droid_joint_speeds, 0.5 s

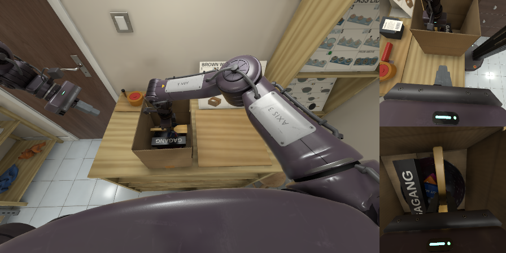R joints 94 -11 -123 60 -62 19 78, 519 70 899, 0 0 -100, 100 -6 0, 17. L joints 122 66 -122 85 -78 46 17, 487 332 1105, -4 -58 -82, -100 7 0, 0. Torso joints 792. Base. Head -6 56. Camera 127 -3 1491, 55 -6 -83, -10 -99 0

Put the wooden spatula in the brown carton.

[-0.10, -0.03, -0.02, -0.10, 0.01, -0.04, -0.05, 0.73, 0.00, 0.00, 0.00, 0.00, 0.00, 0.00, 0.00, 1.00, -0.001, 0.000, 0.000, 0.000, 0.00, 0.00]
